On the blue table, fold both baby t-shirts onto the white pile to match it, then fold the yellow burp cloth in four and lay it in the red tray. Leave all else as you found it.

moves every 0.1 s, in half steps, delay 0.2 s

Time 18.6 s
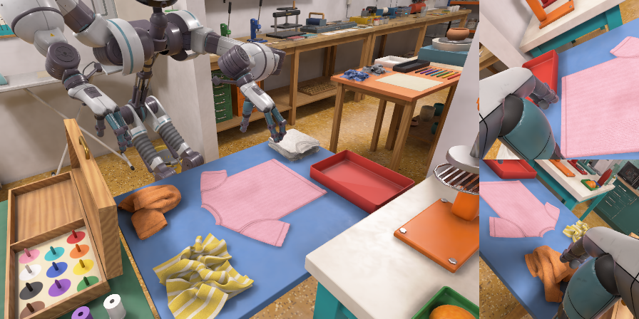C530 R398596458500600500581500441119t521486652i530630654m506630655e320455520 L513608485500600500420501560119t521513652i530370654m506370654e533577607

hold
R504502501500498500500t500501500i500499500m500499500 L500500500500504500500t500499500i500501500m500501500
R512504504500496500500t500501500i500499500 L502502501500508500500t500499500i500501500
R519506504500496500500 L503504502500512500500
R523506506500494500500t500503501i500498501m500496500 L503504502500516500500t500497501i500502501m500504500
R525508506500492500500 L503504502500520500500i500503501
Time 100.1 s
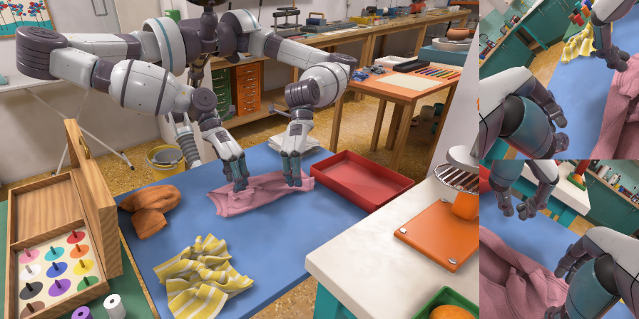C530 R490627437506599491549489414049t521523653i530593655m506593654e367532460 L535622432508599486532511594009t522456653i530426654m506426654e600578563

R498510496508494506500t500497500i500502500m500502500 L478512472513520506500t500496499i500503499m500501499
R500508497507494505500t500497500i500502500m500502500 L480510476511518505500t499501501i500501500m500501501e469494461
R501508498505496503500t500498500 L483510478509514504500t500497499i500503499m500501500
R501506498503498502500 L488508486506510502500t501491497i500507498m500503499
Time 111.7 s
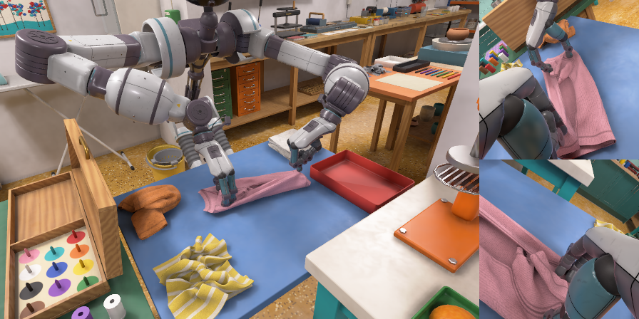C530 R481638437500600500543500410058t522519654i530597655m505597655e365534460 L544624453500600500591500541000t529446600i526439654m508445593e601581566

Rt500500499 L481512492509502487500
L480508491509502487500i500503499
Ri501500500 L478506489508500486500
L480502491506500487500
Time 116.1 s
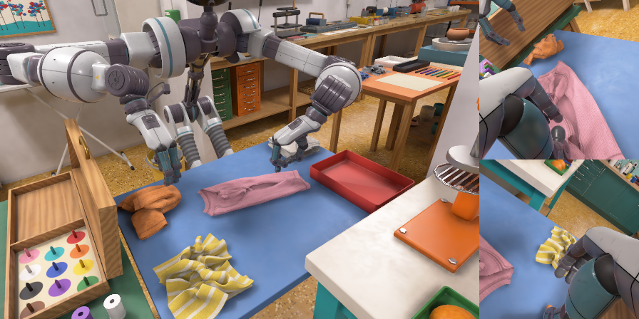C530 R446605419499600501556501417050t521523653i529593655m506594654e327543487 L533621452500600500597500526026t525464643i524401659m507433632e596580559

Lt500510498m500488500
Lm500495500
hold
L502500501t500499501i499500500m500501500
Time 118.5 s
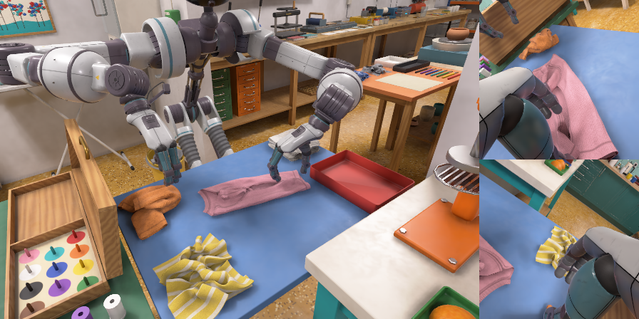C530 R446605419499600501556501417050t521523653i529593655m506594654e327543487 L536629453500600500597500526071t522487653i529397655m506394655e597583562

L500510500t500497500m500505500
L502510501t500496500i500503500m500505500
L503508500
L503508500t500496500i500503500m500503500
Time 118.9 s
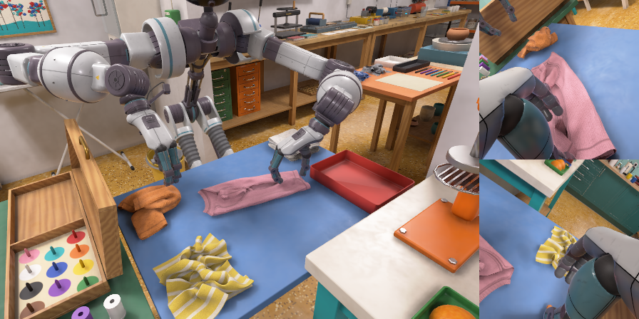C530 R446605419499600501556501417050t521523653i529593655m506594654e327543487 L536631453500600500597500526063t522484653i530402655m506400655e597585562

L500508500t500493499i500506499m500503499
L500508500t501485498i500511499m500506499
L500506500t500499500i500501500m500501500
L500506500t500501500i500501500m500501500
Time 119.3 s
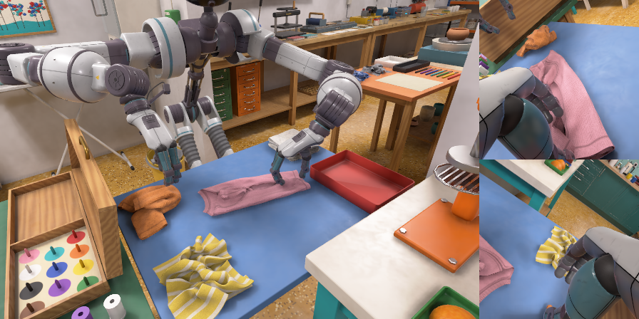C530 R446605419499600501556501417050t521523653i529593655m506594654e327543487 L537633453500600500597500526054t522479653i530405655m506405655e597585562

L500506500t500498500i500502500m500502500
hold
Lt500496500i500503500
Lm500502500
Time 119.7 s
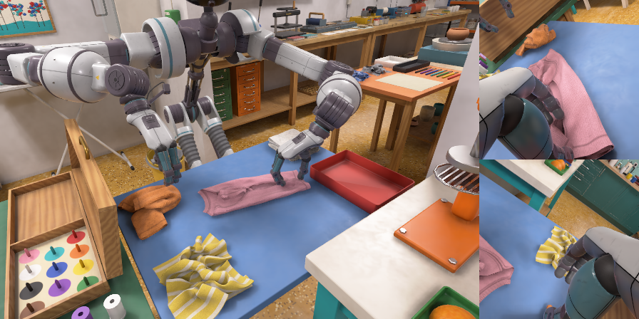C530 R446605419499600501556501417050t521523653i529593655m506594654e327543487 L537634453500600500597500526045t522475653i530410654m506407654e597586562

hold
Lt499501500
hold
L500502500
L500504500
L500508500t500501500
L500508500
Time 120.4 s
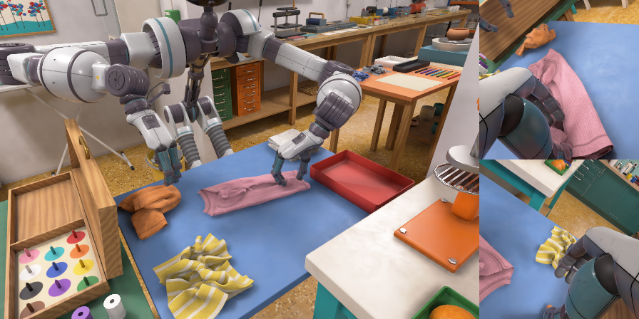C530 R446605419499600501556501417050t521523653i529593655m506594654e327543487 L537634453500600500597500526039t521471653i530413654m506411654e597586562

L500508500
L500508500
L500508500
L500508500
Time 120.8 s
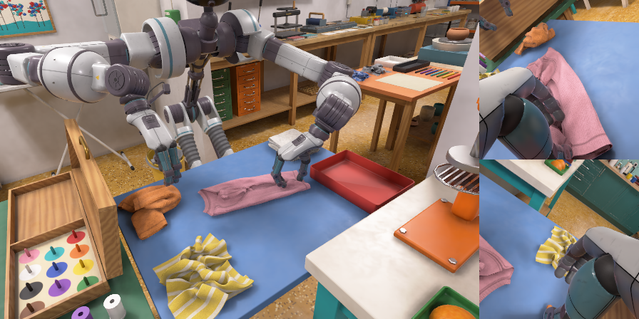C530 R446605419499600501556501417050t521523653i529593655m506594654e327543487 L537636453500600500597500526040t521472653i530413654m506411654e596587562

L500506500
L500506500
hold
L500508500
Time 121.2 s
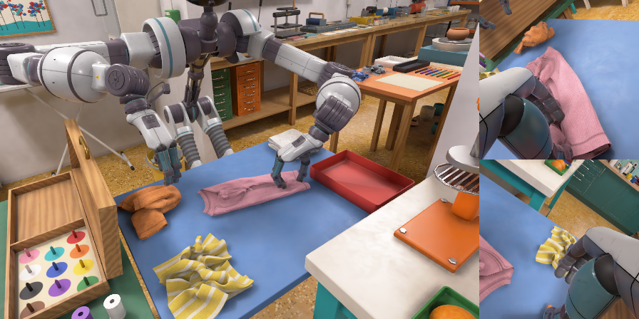C530 R446605419499600501556501417050t521523653i529593655m506594654e327543487 L537637453500600500597500526040t521472653i530413654m506411654e596588562

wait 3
Li500499500
Lt500501501i500498501m500499501
L498508499
Li500498501m500500501
L498508499t500498500i500501500m500501500
L498508499t500494499i500504499m500501500
L496508499t501485497i500510498m500504499
Lt502475494i500516496m500507498
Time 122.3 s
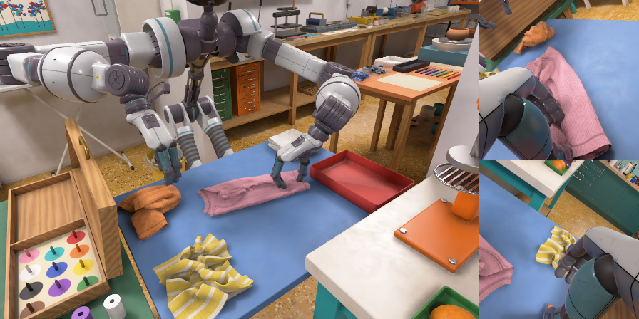C530 R446605419499600500556501417050t521523653i529593655m506594654e327543487 L536637453500600499597500526040t521473653i530413655m506412654e596588562

L498506499t503468490i499521494m500510497
L498506499i499517495m500510498
Lt502484494i500512496m500508498
L497504500t502488496i500512496m500505499
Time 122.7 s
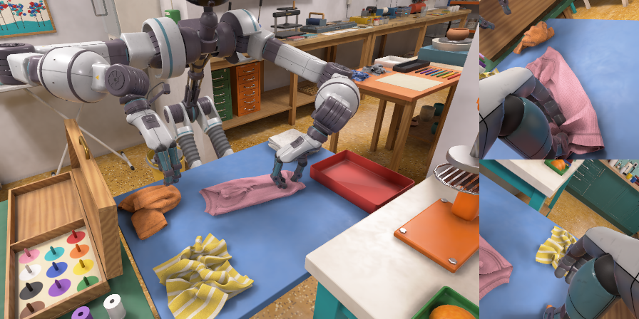C530 R446605419499600501556501417050t521523653i529593655m506594654e327543487 L536637453500600500597500526008t523451648i530427652m506419652e596588562

L496506499t502489497i500512497m500504500
Lt501491497i500511497
Lt502489496i500512496m500504500
L498508499t501489497i500511497
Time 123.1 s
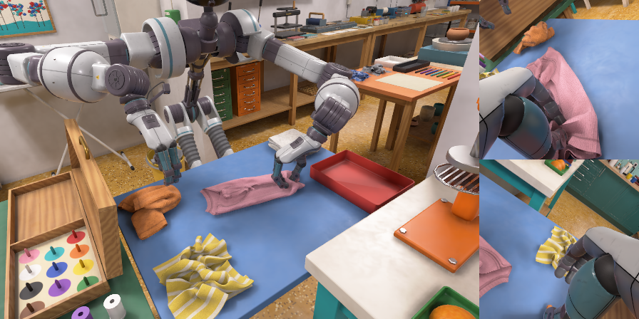C530 R446605419499600500556501417050t521523653i529593655m506594654e327543487 L535637453500600499597500526002t522449648i530428652m506425651e596588562

L496508499t502486495i499514495m500505499
L496508499t502485495
L496508499t503479492i499518493m501506498
Lt503477490i500520492m501506498
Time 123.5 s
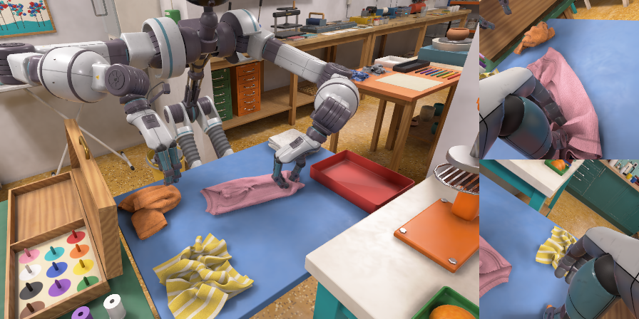C530 R446605419499600500556501417050t521523653i529593655m506594654e327543487 L535637453500600499597500526001t522450649i530429653m506427652e595588562

L497508498t503476490m501506498
L496508499i499521492m500506498
L496508499t503475490m500506498
L496508499t503475489i498521491m500507497
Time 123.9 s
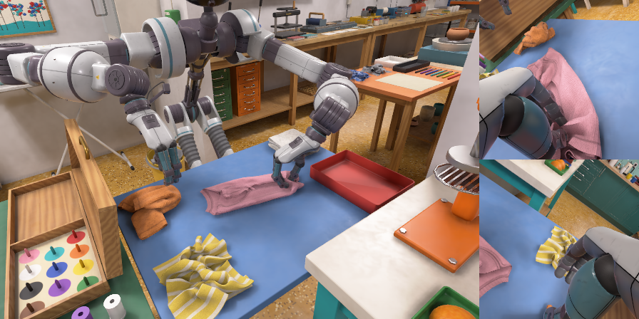C530 R446605419499600500556501417050t521523653i529593655m506594654e327543487 L534637453500600499597500526000t522449650i531429653m506430652e595588561

Lt504474489i499522491
Li499523490m500508497
L497508500
L498508499t505473488m501508497
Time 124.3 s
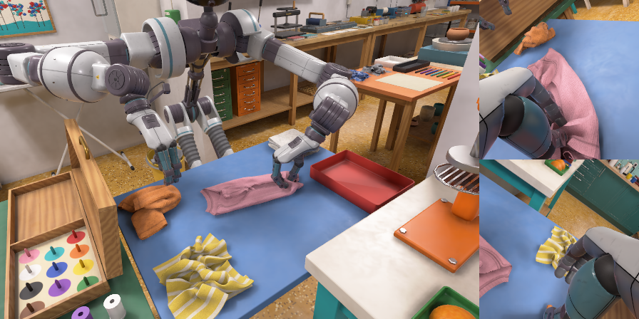C530 R446605420499600500556501417050t521523653i529593655m506594654e327543487 L534637453500600500597500526000t522449650i530429654m506430652e595588561

hold
hold
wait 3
L497492498501500498500
L492480497502500497500
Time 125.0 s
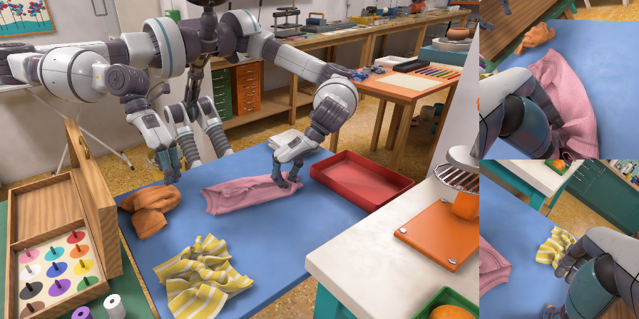C530 R446605419499600500556501417050t521523653i529593655m506594654e327543487 L534637453500600500597500526000t519449650i525429654m506430652e595588561

L486472495502502497500
L483468496502502497500
L481464496502500494500
L479464495502500494500
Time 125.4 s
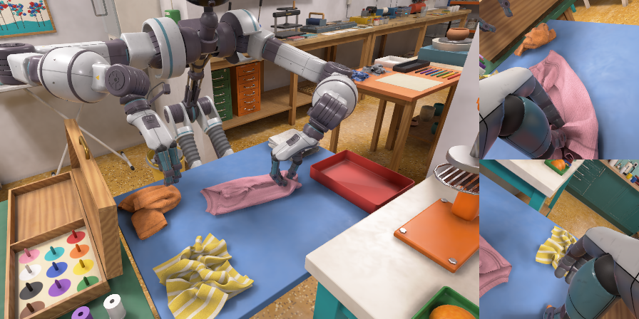C530 R446605419499600501556501417050t521523653i529593655m506594654e327543487 L532634452502600501597498525000t519449650i525429654m506430653e595586559

L475466494503500492500
L469470493504498491500e488466472
L461468492504498488500
L457470492504500488500
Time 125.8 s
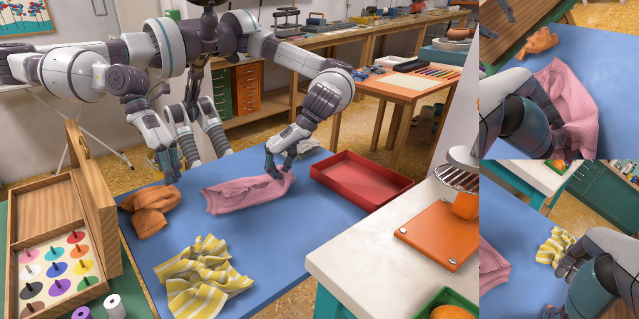C530 R446605419499600501556501417050t521523653i529593655m506594654e327543487 L528626451506600502596493525000t519449650i525429654m506430653e593582555

L453474491504500488500
L454478489504498488500i504523491
L454484489504498488500
L454490489504498488500i502524490
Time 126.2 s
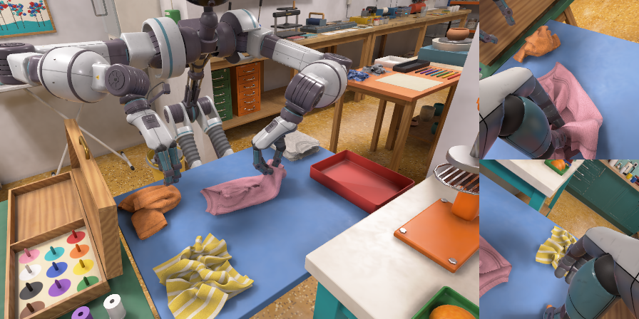C530 R446605419499600501556501417050t521523653i529593655m506594654e327543487 L519620450515599505595484526000t519449651i525429654m506430652e589575548

L456492489502498487500t505473487m500509496e468470463
L455494490503498485500
L458496490505498486500t505473488i493518492
L460498491504498488500t505473488
